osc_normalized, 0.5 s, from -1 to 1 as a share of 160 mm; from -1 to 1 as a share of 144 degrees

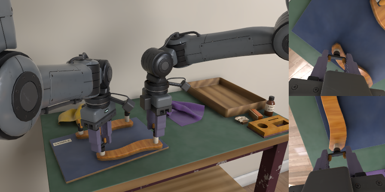R 291 -108 72, 0 0 -100, 100 0 0, 39. L 307 59 62, 0 0 -100, 59 -81 0, 39. Base. Camera -294 221 480, 82 -41 -41, -44 -90 0

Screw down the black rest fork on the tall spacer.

[0.000, -0.005, -0.001, 0.000, 0.000, -0.446, 0.38, 0.007, -0.009, -0.001, 0.000, 0.000, -0.444, 0.38, 0.000, 0.000, 0.000]
